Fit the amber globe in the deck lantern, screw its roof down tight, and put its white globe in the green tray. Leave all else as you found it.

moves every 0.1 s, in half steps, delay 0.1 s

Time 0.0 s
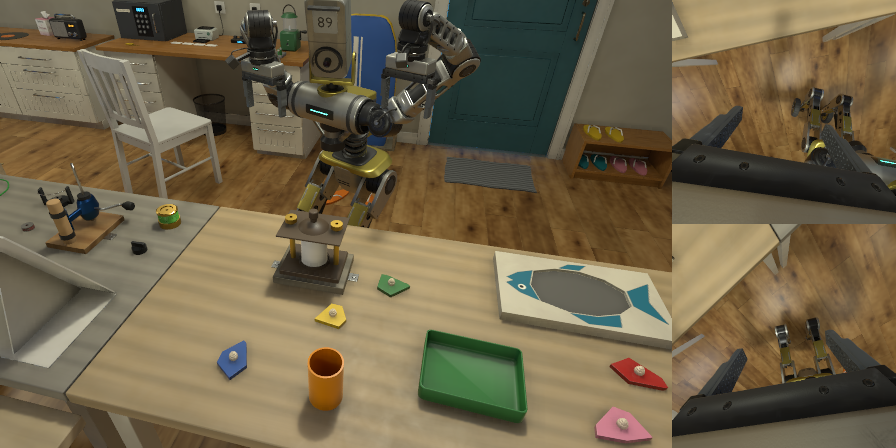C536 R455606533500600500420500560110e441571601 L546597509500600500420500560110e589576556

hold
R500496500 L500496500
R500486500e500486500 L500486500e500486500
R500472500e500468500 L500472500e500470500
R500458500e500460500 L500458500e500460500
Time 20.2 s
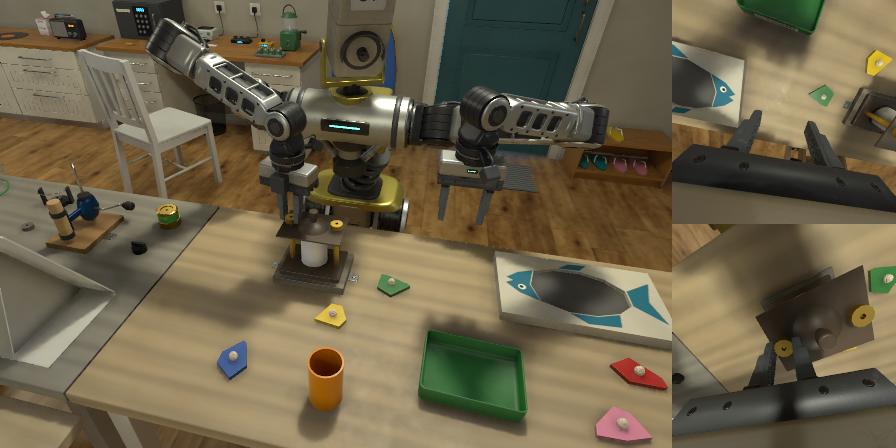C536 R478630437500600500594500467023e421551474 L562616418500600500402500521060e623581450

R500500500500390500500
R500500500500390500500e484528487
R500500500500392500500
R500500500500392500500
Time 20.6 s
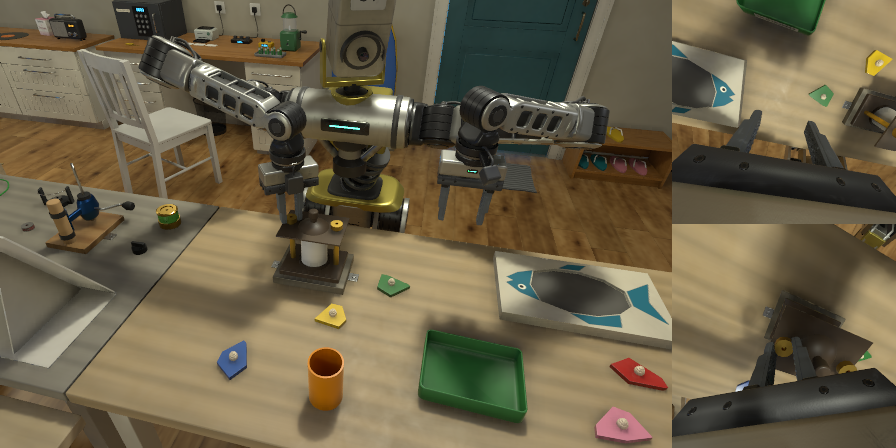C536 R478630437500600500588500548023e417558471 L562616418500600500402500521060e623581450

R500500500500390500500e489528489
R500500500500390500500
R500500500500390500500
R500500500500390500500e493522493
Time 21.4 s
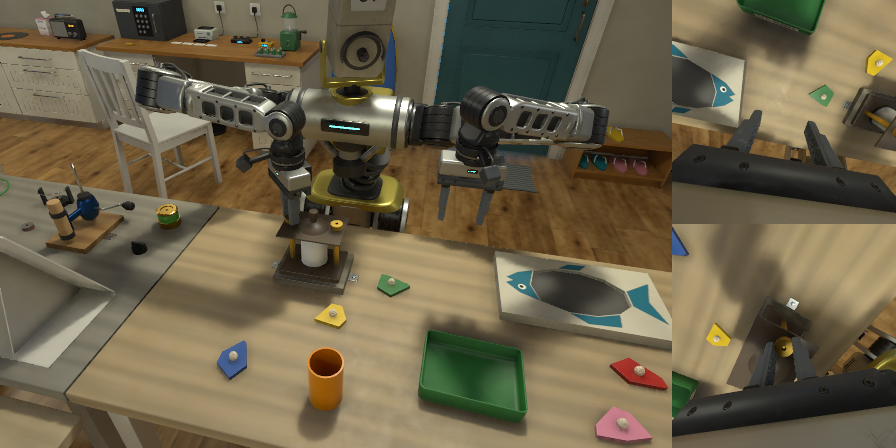C536 R478630437500600500444500583023e412570466 L562616418500600500402500521060e623581450

R500500500500390500500
R500500500500390500500
R500500500500390500500e499516496
R500500500500392500500
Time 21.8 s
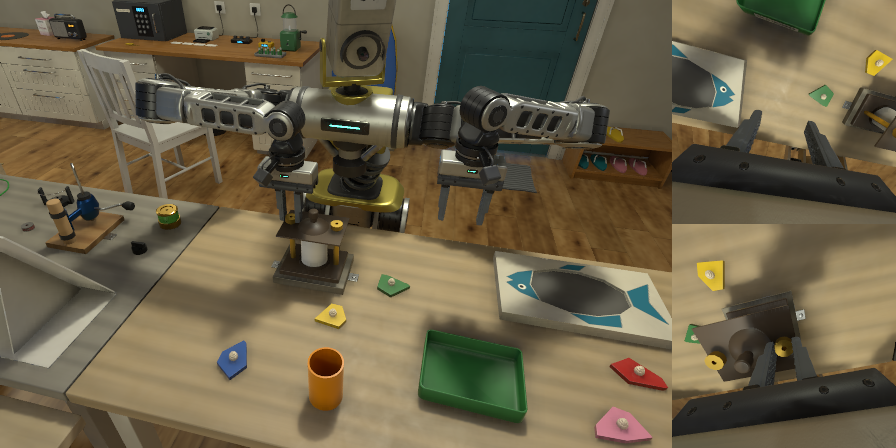C536 R478630437500600500401500513023e411575464 L562616418500600500402500521060e623581450

R500500500500392500500
R500500500500398500500
R500500500500436500500
R500500500500478500500
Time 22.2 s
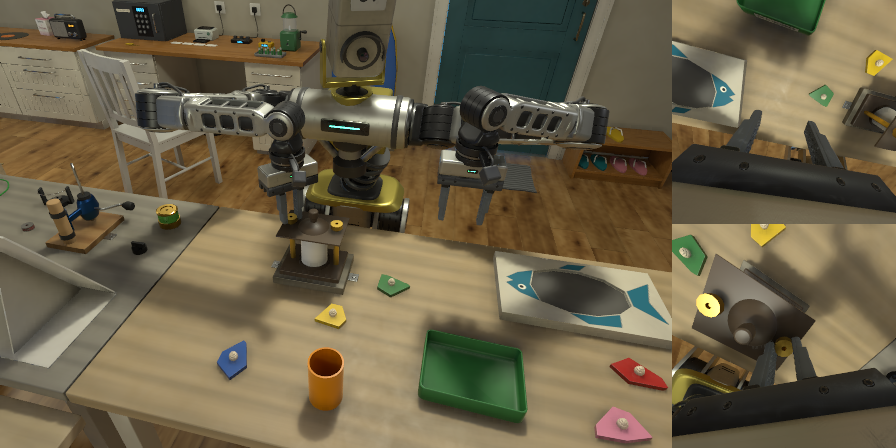C536 R478630437500600500419500442023e411580463 L562616418500600500402500521060e623581450

R500500500500496500500
hold
R500500500500508500511
R500500500500546500500e501484504
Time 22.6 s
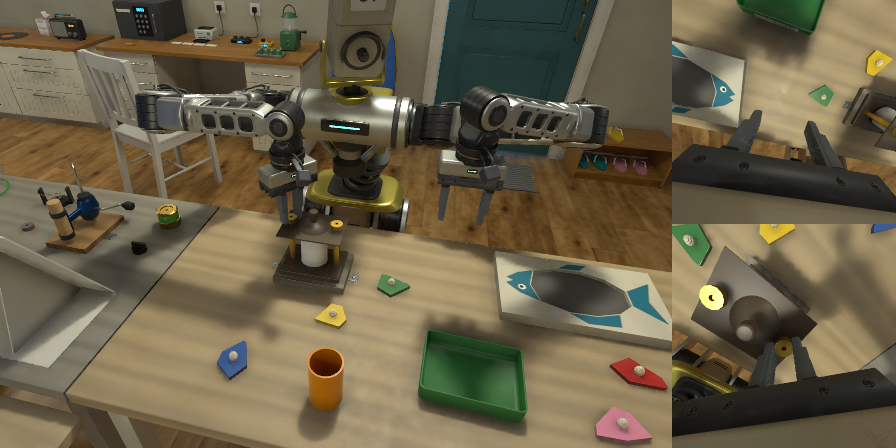C536 R478630437500600500421500439026e411580463 L562616418500600500402500521060e623581450

R500498500500588500500
R500498500500606500500
R500498500500610500500e501478507
R500498500500610500500
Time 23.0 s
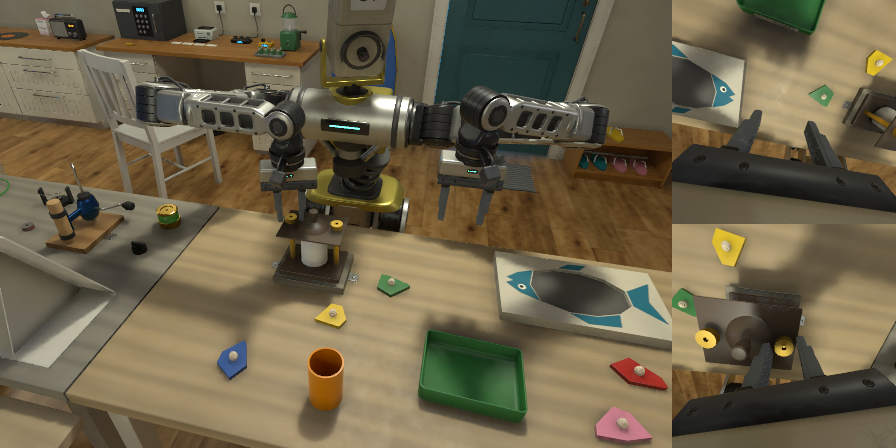C536 R478629437500600500400500499034e411577464 L562616418500600500402500521060e623581450

R501500501500610500500
R500500500500610500500e504476510
R500500500500608500500
R500498500500608500500
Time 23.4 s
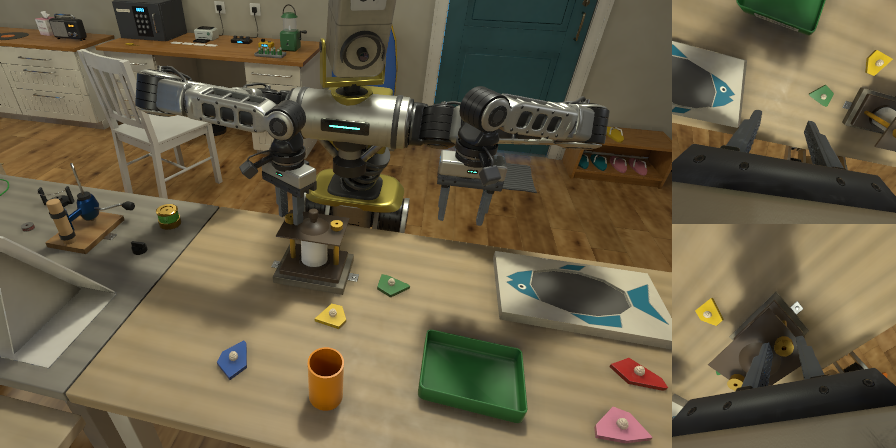C536 R478629437500600500432500574034e412572465 L562616418500600500402500521060e623581450

R500500500500610500500e504474510
R500500500499610499500
R500500500500610500500
R500500500500610500500e509472511
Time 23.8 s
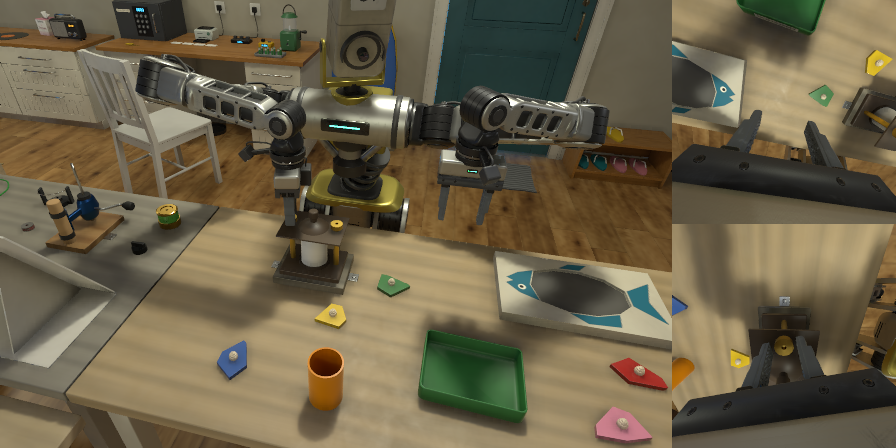C536 R478629437500600500509500600034e413566467 L562616418500600500402500521060e623581450

R500500500500610500500
R500500500500610500500
R500500500500610500500e513470513
R500500500500608500500
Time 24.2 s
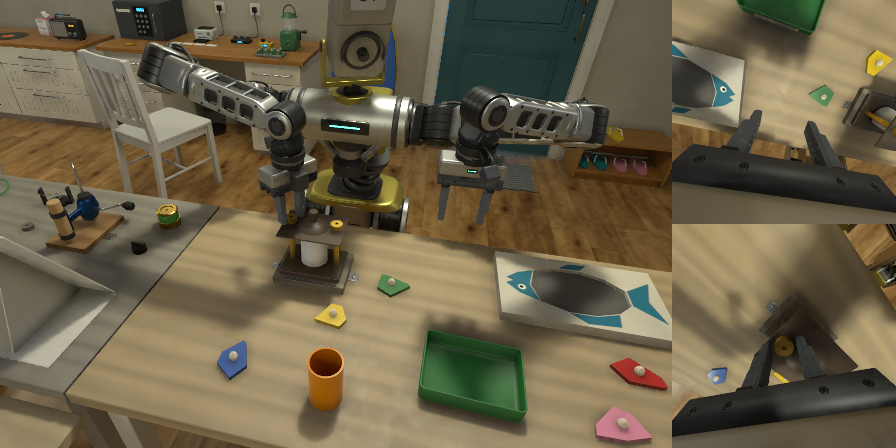C536 R478629437500600500580500560034e415561470 L562616418500600500402500521060e623581450

R500498500500608500500
R500500500500610500500
R500500500500610500500e521466515
R500500500500610500500
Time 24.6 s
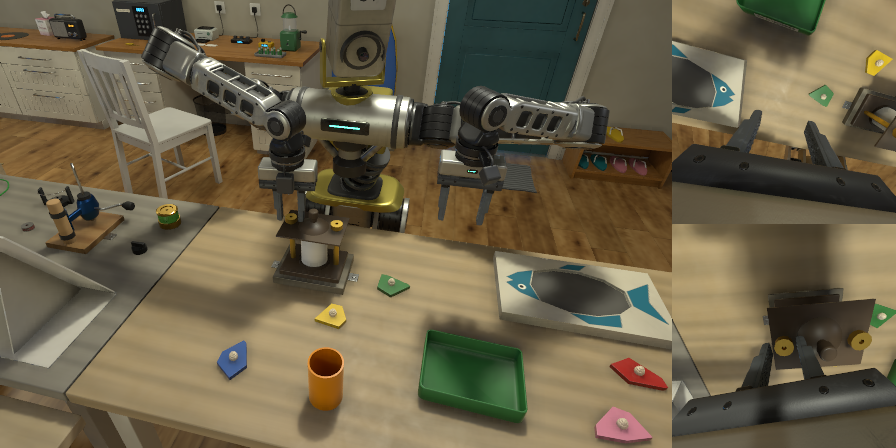C536 R478629437500600500598500481034e418555472 L562616418500600500402500521060e623581450

R500500500500608500500
R500500500500608500500
R500500500500610500500
R501502501500610500500e538464518
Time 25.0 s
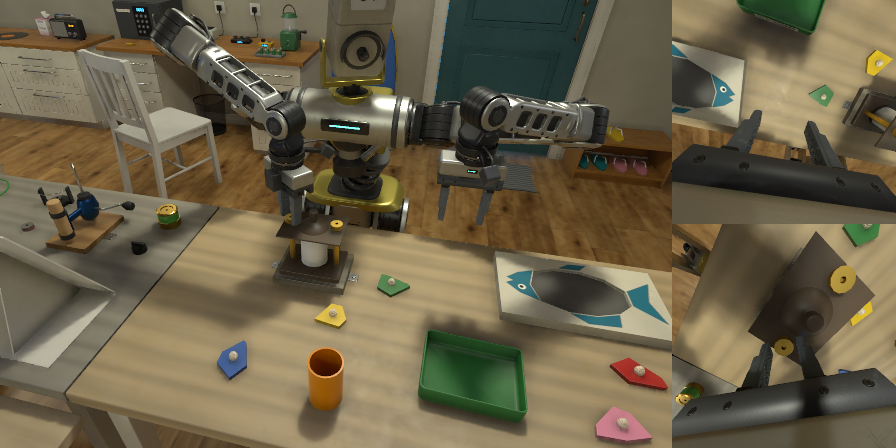C536 R478629437500600500552500414034e424547476 L562616418500600500402500521060e623581450

R500502500500594500466
R500500500500516500500
R500500500501434501500
R500500500500396500500
